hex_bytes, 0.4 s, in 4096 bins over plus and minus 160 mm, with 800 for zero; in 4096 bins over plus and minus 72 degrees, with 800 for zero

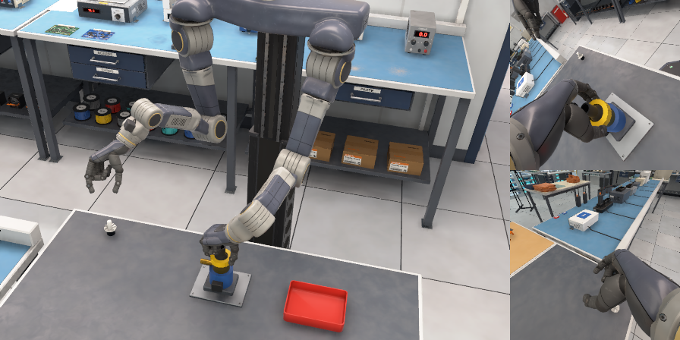R -380 923 1141, 1 82 -57, -100 0 -2, 31, tips 15 15 124, 15 78 126, 6 44 74, -10 40 66, -22 39 60. L -52 1046 1018, 0 100 0, 83 0 -56, 49, tips 14 -14 124, 24 -78 125, 6 -78 125, -10 -40 59, -21 -40 54. Base. Camera 1167, 2 60 80, 100 -4 0

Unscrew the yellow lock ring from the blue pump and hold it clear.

800800800800800800AD580080080080080080080080080080080080080080080080580980C7F78072F2A478117F87FE8008008008008008007F57EB7E67FD7F37E7800800800
